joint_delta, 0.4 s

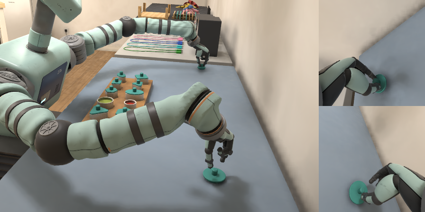R joints 89 62 -40 62 119 -91 1, 709 -290 50, 0 0 -100, 72 69 0, 16, tips 12 19 104, 13 60 105, 6 36 62. L joints 107 85 -94 54 115 -60 33, 675 584 30, 0 0 -100, -92 -40 0, 3, tips 13 -27 104, 13 -50 105, 6 -37 58. Torso joints 100. Base. Camera 629 -895 463, -10 90 -42, 99 13 5

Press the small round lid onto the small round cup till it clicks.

R501501500501500499501501t500500500i500501500m500500500 L595522475527532423493497t501495499i500505499m500500498 B500500500
